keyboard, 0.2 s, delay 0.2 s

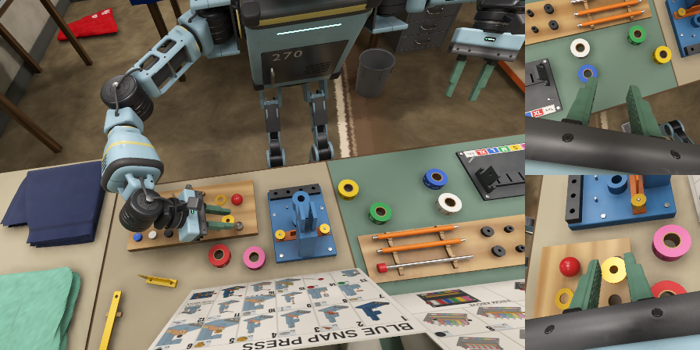R -151 644 280, 69 70 18, 23 2 -97, 28. L 394 460 476, -20 85 -49, -93 -1 37, 36. Base. Camera 734, -8 84 53, 100 9 0

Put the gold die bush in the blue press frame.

R> d26 f1 w7 k1 e12 x9
